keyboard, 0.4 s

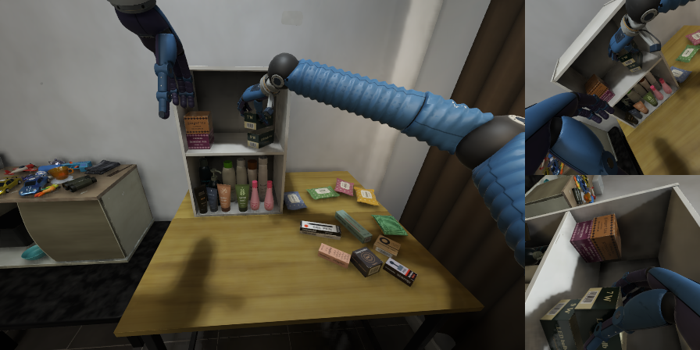R -19 149 746, 9 79 61, -89 -21 40, 67, tips 15 1 143, 23 84 142, 6 83 142, -11 83 138. L -164 56 393, 0 100 0, 7 0 -100, 116, tips 15 27 139, 23 -111 142, 6 -111 142, -10 -112 137. Camera 574, 0 46 89, 100 -1 0

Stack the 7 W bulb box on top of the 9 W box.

R> d4 f22 w30 x15 thumb -1 -1 0 index 1 1 0 middle 0 1 1
